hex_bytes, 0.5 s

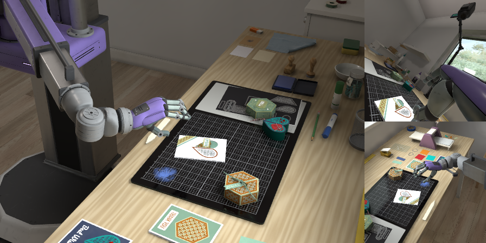R -8 657 990, 68 68 28, 63 -73 26, 60, tips 15 10 122, 21 85 123, 4 85 123, -13 86 119, -27 86 105. Camera 777, 1 55 83, 100 -2 0

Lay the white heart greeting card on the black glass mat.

done
